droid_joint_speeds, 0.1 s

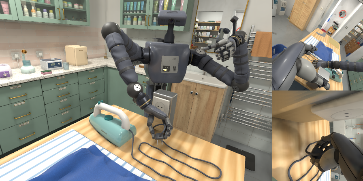R joints -55 147 18 100 51 14 9, 598 -210 53, 55 -5 -84, 5 100 -3, 29, tips 18 29 123, 22 73 125, 5 72 125, -13 70 121, -27 69 109. L joints 61 32 -15 124 -102 82 -91, 452 56 403, -12 -92 -37, -99 11 3, 96, tips 15 12 123, 21 -106 124, 4 -106 125, -13 -107 122, -28 -104 102. Torso joints 672. Camera 1126 -423 468, -92 18 -36, 17 98 6

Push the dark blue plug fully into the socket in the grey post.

[0.16, 0.08, -0.10, 0.02, -0.06, 0.08, 0.17, 0.85, 0.000, 0.000, 0.000, 0.000, 0.000, 0.000, 0.000, 0.000, 0.000, 0.000, 0.000, 0.000, 0.000, 0.000, 0.000, -0.01, 0.01, 0.01, 0.00, 0.01, 0.00, -0.01, 0.00, 0.000, 0.000, 0.000, 0.000, 0.000, 0.000, 0.000, 0.000, 0.000, 0.000, 0.000, 0.000, 0.000, 0.000, 0.000, 0.000]
